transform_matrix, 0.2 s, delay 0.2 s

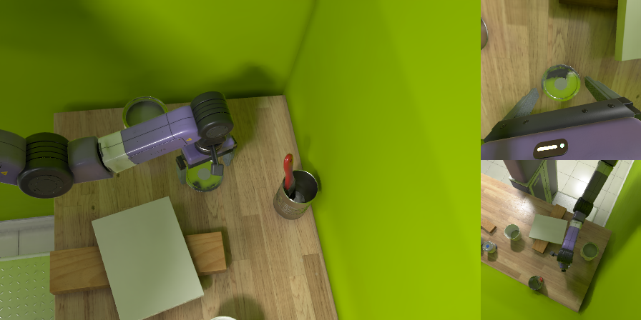R 314 -640 32, 1 1 -100, -30 95 0, 110. Camera -161 -523 1115, 41 -17 -90, -16 -98 12
matrix: -0.953 -0.303 0.005 0.314 -0.303 0.953 0.005 -0.640 -0.007 0.003 -1.000 0.032; gripper: 0.110

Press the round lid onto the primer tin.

matrix: -0.954 -0.301 0.005 0.314 -0.301 0.954 0.003 -0.640 -0.005 0.002 -1.000 0.029
